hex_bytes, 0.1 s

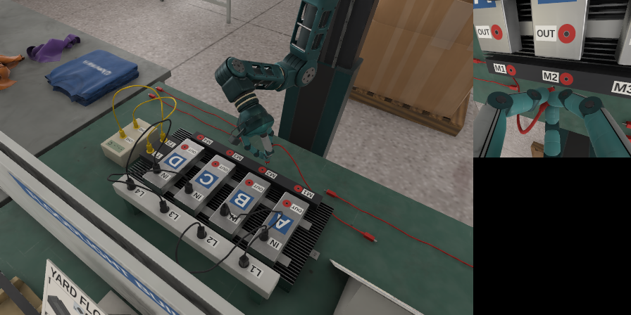R 95 611 568, 31 94 -17, -39 28 88, 2, tips 0 -13 151, 2 1 150, -12 7 150. Base. Camera 769, 2 74 67, 100 -3 0

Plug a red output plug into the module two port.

8318268437E97B08A6F4680080F7F6800800800800800800800800800
